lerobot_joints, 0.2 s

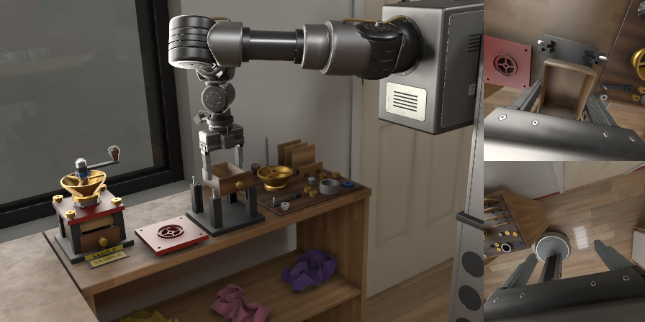R joints 130 40 -114 119 -78 28 166, 454 -282 368, 0 0 -100, 0 -100 0, 110. L joints 107 65 -127 115 -68 -2 -43, 417 450 147, 0 0 -100, 0 -100 0, 83. Torso joints 799. Base. Camera -781 1090 674, 81 -47 -35, -52 -85 -5
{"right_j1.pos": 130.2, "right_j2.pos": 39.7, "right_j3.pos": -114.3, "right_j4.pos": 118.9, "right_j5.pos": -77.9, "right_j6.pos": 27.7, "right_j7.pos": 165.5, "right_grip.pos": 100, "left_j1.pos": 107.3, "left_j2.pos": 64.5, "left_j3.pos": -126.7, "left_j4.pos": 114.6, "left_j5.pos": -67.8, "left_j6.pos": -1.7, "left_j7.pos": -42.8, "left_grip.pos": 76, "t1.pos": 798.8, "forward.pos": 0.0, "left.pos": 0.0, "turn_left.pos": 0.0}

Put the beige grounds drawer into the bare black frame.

{"right_j1.pos": 130.6, "right_j2.pos": 39.7, "right_j3.pos": -114.2, "right_j4.pos": 118.8, "right_j5.pos": -78.1, "right_j6.pos": 28.1, "right_j7.pos": 165.4, "right_grip.pos": 100, "left_j1.pos": 105.7, "left_j2.pos": 65.0, "left_j3.pos": -125.0, "left_j4.pos": 114.5, "left_j5.pos": -68.3, "left_j6.pos": -2.2, "left_j7.pos": -43.0, "left_grip.pos": 67, "t1.pos": 795.9, "forward.pos": 0.0, "left.pos": 0.0, "turn_left.pos": 0.0}
